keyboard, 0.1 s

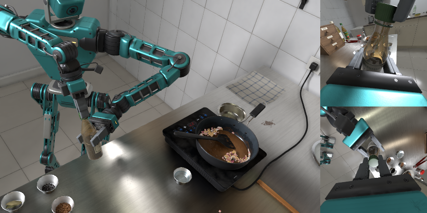R -159 718 764, 29 92 -26, 42 -36 -83, 28. L -139 812 725, -46 10 -88, -81 37 46, 54. Camera 1838, 9 65 75, 99 -14 0

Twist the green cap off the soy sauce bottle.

R> a1 k4 q11 j3 x6 L> x6
